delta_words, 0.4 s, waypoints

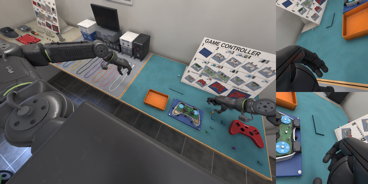R 426 503 203, -9 99 -4, -44 -1 90, 19, tips 14 17 91, 14 61 92, 5 36 62, -8 34 55, -18 33 50. L -84 443 408, 0 100 0, -98 0 -19, 25, tips 12 -20 105, 20 -58 105, 5 -58 105, -8 -34 55, -18 -33 50. Base. Head 29 59. Camera 566, 0 85 52, 100 0 0

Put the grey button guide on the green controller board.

R right 87 up 1 away 26 tipaway 2 cw 32 tipright 4 close 1t500500500i500500500m500500499r500500500l500500500 L right 0t500501500m500500500r500500499l500499499 B500500500
